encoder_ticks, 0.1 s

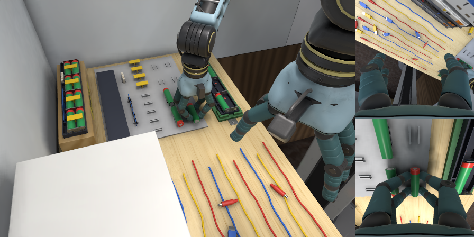R joints -24 51 -11 104 42 -68 -130, 292 -375 24, 0 0 -100, -86 50 0, 14, tips 19 -14 131, 19 16 131, -19 15 131, -19 -15 131. L joints 79 -2 -88 71 -101 89 -17, 457 -84 267, 0 0 -100, 0 -100 0, 112, tips 19 66 131, 19 -66 131, -19 -66 131, -19 66 131. Torso joints 862. Base. Camera 716 -43 561, -51 -46 -73, -68 73 0
1778,2632,1923,3235,2531,1275,564,14,19,-14,131,19,16,131,-19,15,131,-19,-15,131,2947,2027,1052,2856,895,3062,1851,112,19,66,131,19,-66,131,-19,-66,131,-19,66,131,862,0,0,2048

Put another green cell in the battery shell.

1773,2637,1928,3242,2534,1273,567,0,19,-6,127,19,4,126,-19,1,126,-19,-1,125,2947,2028,1052,2857,895,3062,1851,112,19,66,131,19,-66,131,-19,-66,131,-19,66,131,862,0,0,2048
